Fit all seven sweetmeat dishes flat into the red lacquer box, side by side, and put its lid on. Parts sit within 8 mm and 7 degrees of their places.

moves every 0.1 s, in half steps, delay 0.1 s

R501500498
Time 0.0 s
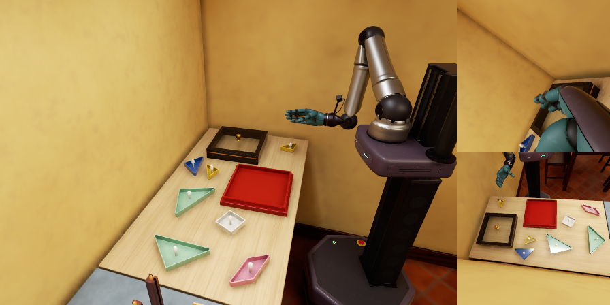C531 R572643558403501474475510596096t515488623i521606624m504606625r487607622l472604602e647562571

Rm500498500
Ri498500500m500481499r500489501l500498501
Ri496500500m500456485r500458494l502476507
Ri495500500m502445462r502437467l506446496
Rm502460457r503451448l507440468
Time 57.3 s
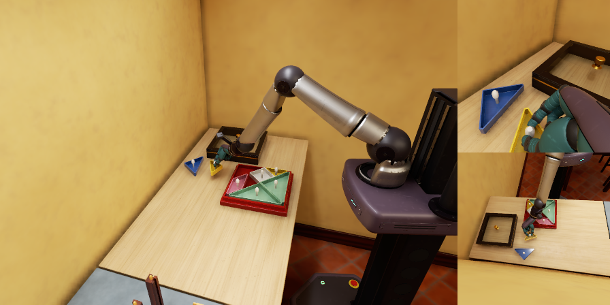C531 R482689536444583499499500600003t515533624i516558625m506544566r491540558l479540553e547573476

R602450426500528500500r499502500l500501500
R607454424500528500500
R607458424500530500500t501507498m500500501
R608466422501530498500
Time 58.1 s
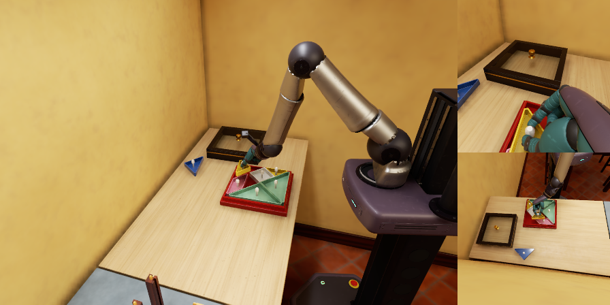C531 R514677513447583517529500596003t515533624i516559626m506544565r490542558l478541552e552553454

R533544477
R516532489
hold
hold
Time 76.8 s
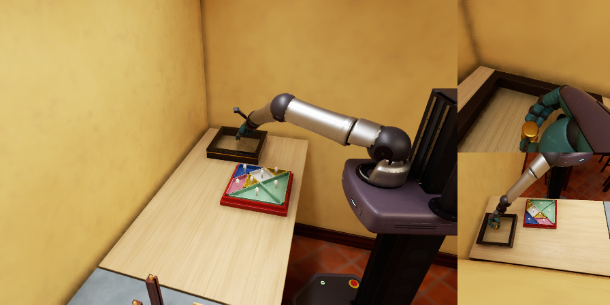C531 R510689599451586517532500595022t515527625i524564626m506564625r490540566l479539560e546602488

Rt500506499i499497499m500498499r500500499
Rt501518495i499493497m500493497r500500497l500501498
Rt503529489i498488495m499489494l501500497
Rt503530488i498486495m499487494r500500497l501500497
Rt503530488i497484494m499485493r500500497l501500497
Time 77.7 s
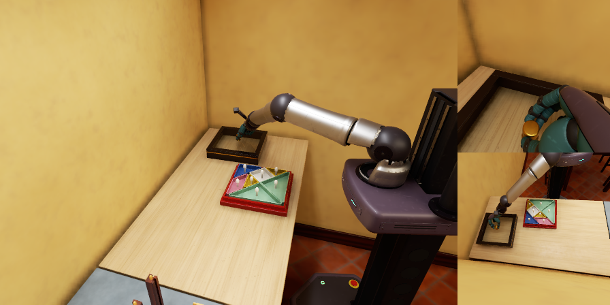C531 R510689599451586517532500595017t515530624i524562625m505561625r490540561l479539555e546602488

Rr500501497l500501498
R503494499
R503482499
R503464499r500501499l500501499
R501434496
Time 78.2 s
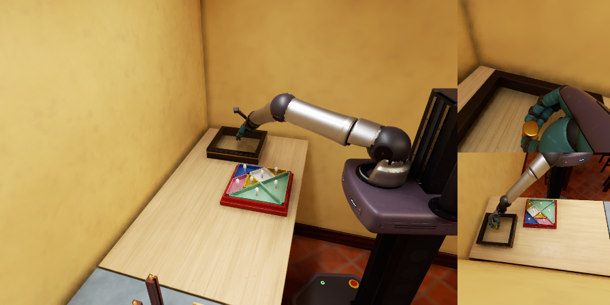C531 R510689599451586517532500595017t515530624i524562625m505561625r490541557l479540552e546602488

R504410489
R509390467r499501499l500501499
R514384444
R521400412
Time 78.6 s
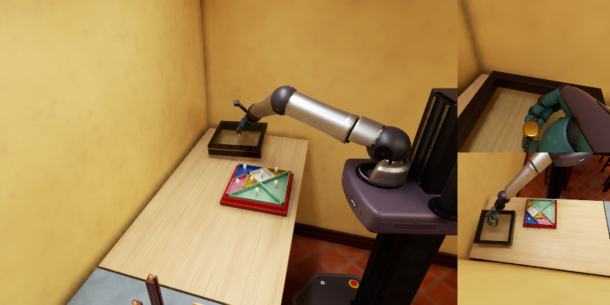C531 R510677598451586517533500595016t514530624i524562625m505562625r490542556l478541551e546592486

R526426389
R531458369
R532478359
R531492354
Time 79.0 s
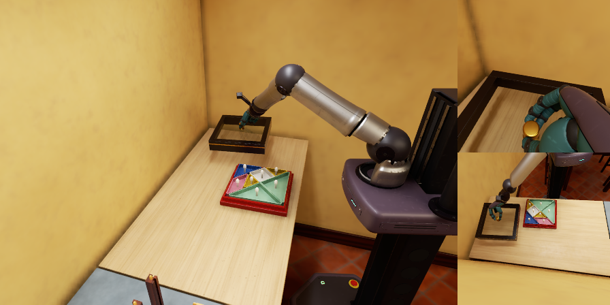C531 R513664583451585518533499594016t514530624i524562625m505561625r490542556l478542550e548571476

R532496353
R532496353e559416469
R534496353e554426465
R533496355
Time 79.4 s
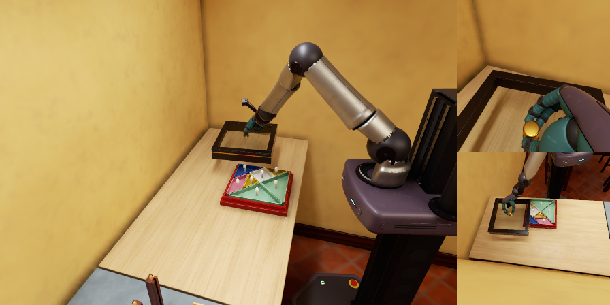C531 R518664560451586517533499594016t514530624i524562625m505561625r490542556l478542550e557555469

R533498355
R533500355
R533502355
R534508358
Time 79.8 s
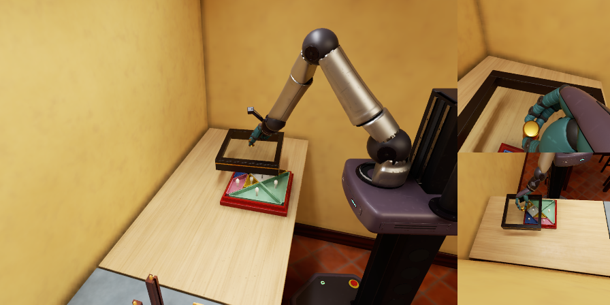C531 R523664537451586517533500595016t514530624i524562625m505561625r490542556l478542550e563545462

R532516363
R529528379
R524538401
R516542432t506528489m501486493r500501500
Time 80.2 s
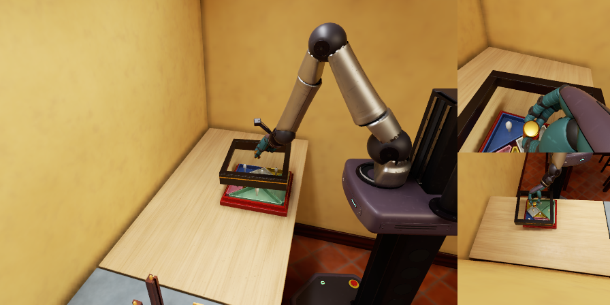C531 R528666515451586517533499595016t514530624i524562625m505561625r490542556l478542550e564541455

R511540459
R506526481500498500500
hold
R505502497
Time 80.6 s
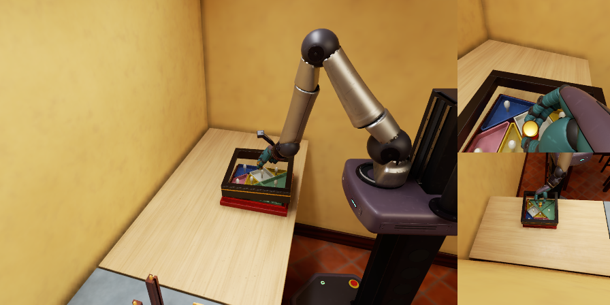C531 R529673506451586517532499595017t515530624i524562625m507561625r490543556l478542550e560545454

hold
hold
hold
hold
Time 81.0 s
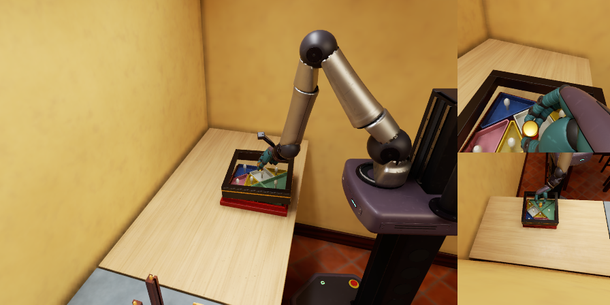C531 R529674506451586517532500595017t515530624i524562625m507561625r490543556l478542550e559546455

hold
R504496501
hold
hold
hold
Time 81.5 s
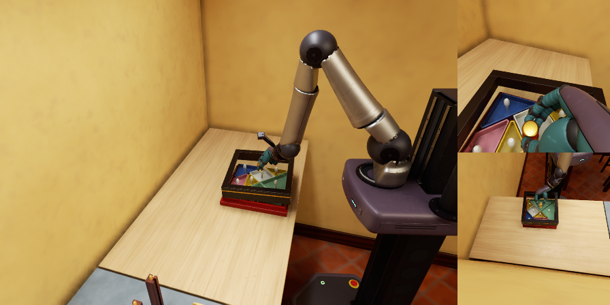C531 R530674506451586517532500595017t515530624i524562625m507561625r490543556l478542550e559546455

R502496501
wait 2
R503502499497504503500
R504510499496506507500
R504520499493506508500
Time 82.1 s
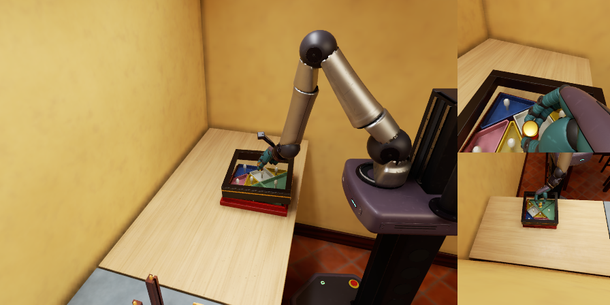C531 R529674506451586517532500595017t515530624i524562625m507561625r490543556l478542550e559546455

R503524499493506508500
R503524499496504507500
R503520499
R502512501t506529489i497484494m498486493
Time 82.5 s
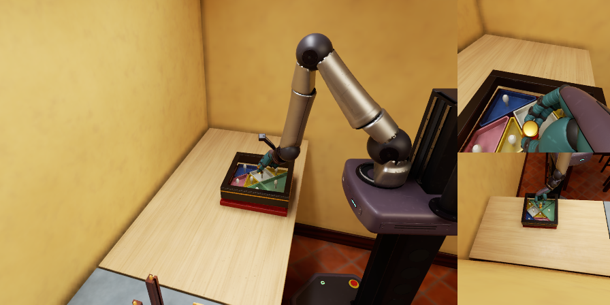C531 R530678506448584515535505593017t515530624i524562625m507561625r490543556l478542550e557549459

hold
hold
hold
hold
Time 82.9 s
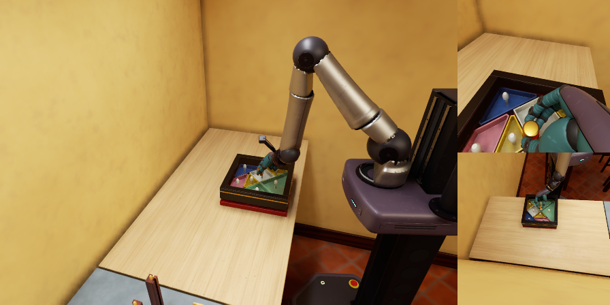C531 R529680506447584515535505593016t515530624i524562625m505561625r490543556l478542550e556551460

R504504499
R505510497500498500500
R505514497
R503516499t505522492i498487496m500490495
Rt502508498i499496499m500496499
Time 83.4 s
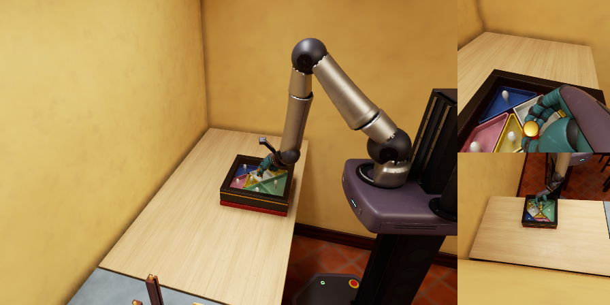C531 R530682506447584515535505594016t515530624i524562625m505561625r490543556l478542550e555552462

Rt500499500i500501500m500501500
Rt500497500i500503500m500503500
Rt500495500i500505500m500505500
Rt500488500i500513500m500514500r500498504l500498504
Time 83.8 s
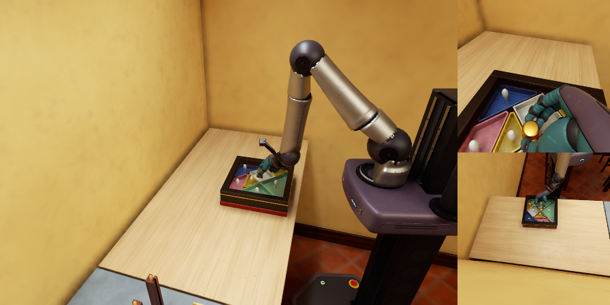C531 R530683506447584515535505594021t515528624i524564626m505563625r490543556l478542550e554553462

Rt500490500i500511500m501512500r500499503l500499503
Rt500495500i500506500m501507500r500498507l501498505
Rr500500504l501499503
Rr500500504
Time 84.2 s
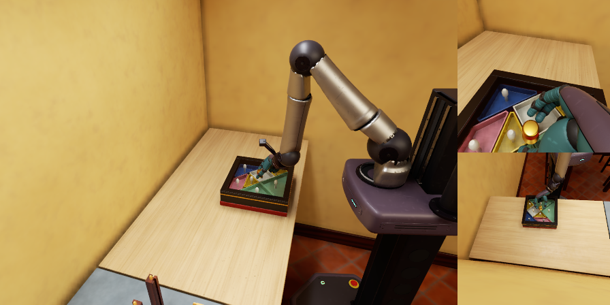C531 R530683506447584515535505594043t515518624i524576626m506575625r490541560l478540554e554553462

Rr500500502l500500502
Rr500500502
Rm501500500r500500502l500500502
hold
Rr500499501l501500502
hold
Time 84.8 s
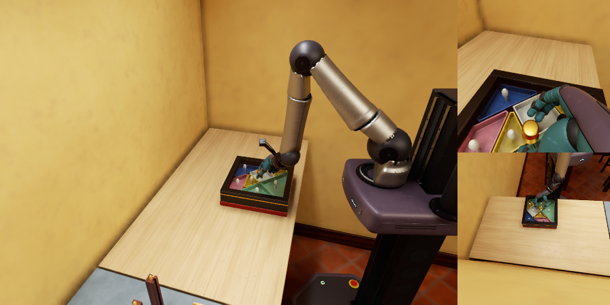C531 R530683506447584515535505594042t515518624i524576626m507575625r490541566l479539559e554553462

hold
R502480501t500488500i500512500m500512500
R504460499t500486500i500514500m500514500
R513430492
R527410482
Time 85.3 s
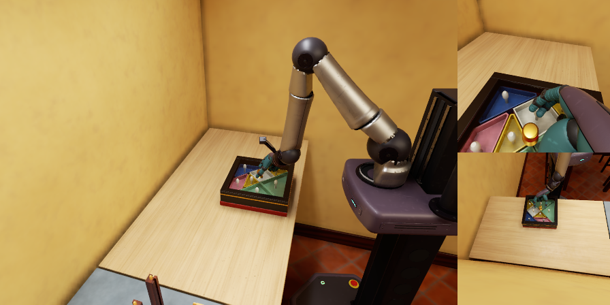C531 R530680506447584515535505594065t515507624i524587626m507587625r490540566l479539560e556551461

R550404464
R571410450
R583422439
R585432440
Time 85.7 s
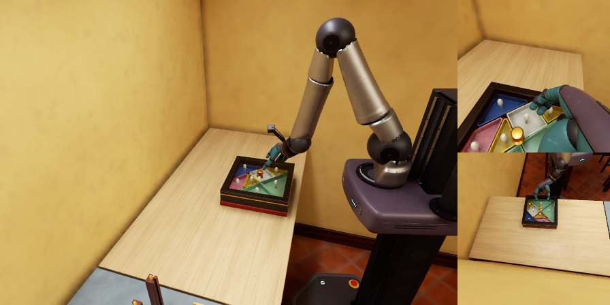C531 R538665500447584515535505594070t515504624i524589626m507589625r490540566l479539560e568538452

R571446450
R555462461
R535478478
hold
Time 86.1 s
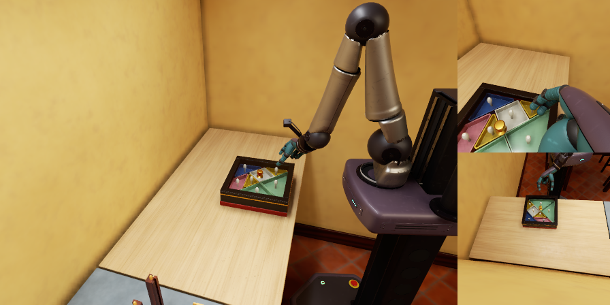C531 R549657492447584515535505594070t515504624i524589626m507589625r490540566l479539560e584529444

hold
R503498499
hold
hold
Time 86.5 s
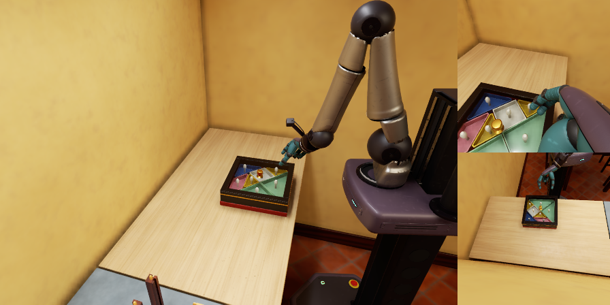C531 R550656491447584515535505594070t515504624i524589626m507589625r490540566l479539560e586528443

hold
hold
hold
hold
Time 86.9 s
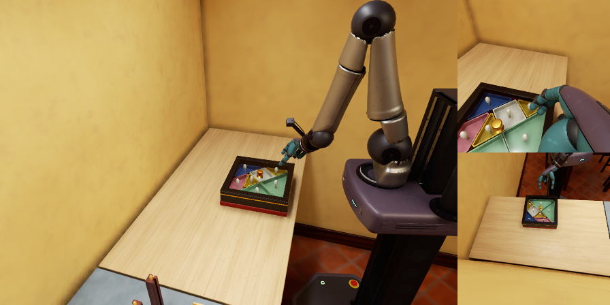C531 R550656491447584515535505594070t515504624i524589626m507589625r490540566l479539560e587528443

hold
hold
hold
hold
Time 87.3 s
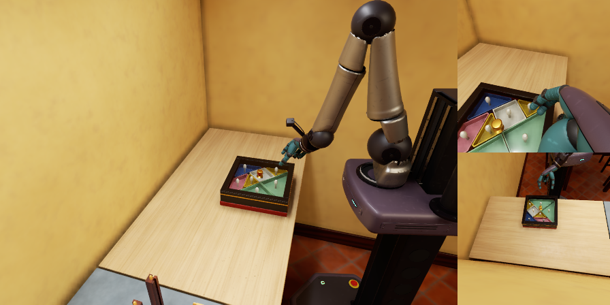C531 R550656491447584515535505594070t515504624i524589626m507589625r490540566l479539560e587528443

done
